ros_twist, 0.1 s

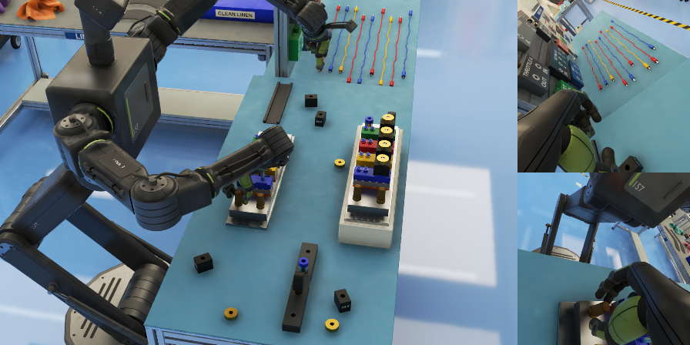R 381 -147 60, -2 2 -100, -86 50 2, 27, tips 15 26 124, 24 68 125, 6 68 125, -10 40 66, -21 40 59. L 508 388 131, 0 3 -100, -3 -100 -3, 24, tips 17 -20 106, 16 -74 107, 7 -44 74, -10 -40 66, -21 -39 60. Base. Camera 722 -1368 1122, -18 77 -62, 98 21 -3

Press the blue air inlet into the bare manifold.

right_twist: {linear: {x: 0.003, y: -0.005, z: 0.085}, angular: {x: 0.00, y: 0.01, z: -0.09}}
right_gripper: {position: 0.035}
right_thumb: {thumb_x: 0.000, thumb_y: -0.011, thumb_z: 0.000}
right_index: {index_x: 0.000, index_y: 0.010, index_z: 0.000}
right_middle: {middle_x: 0.000, middle_y: 0.015, middle_z: 0.000}
right_ring: {ring_x: 0.000, ring_y: 0.000, ring_z: 0.000}
right_little: {little_x: 0.006, little_y: -0.006, little_z: 0.011}
left_twist: {linear: {x: 0.000, y: 0.000, z: 0.000}, angular: {x: 0.00, y: 0.00, z: 0.00}}
left_gripper: {position: 0.024}
left_thumb: {thumb_x: 0.000, thumb_y: 0.000, thumb_z: 0.000}
left_index: {index_x: 0.000, index_y: 0.000, index_z: 0.000}
left_middle: {middle_x: 0.000, middle_y: 0.000, middle_z: 0.000}
left_ring: {ring_x: 0.000, ring_y: 0.000, ring_z: 0.000}
left_little: {little_x: 0.000, little_y: 0.000, little_z: 0.000}
cmd_vel: {linear: {x: 0.000, y: 0.000}, angular: {z: 0.00}}
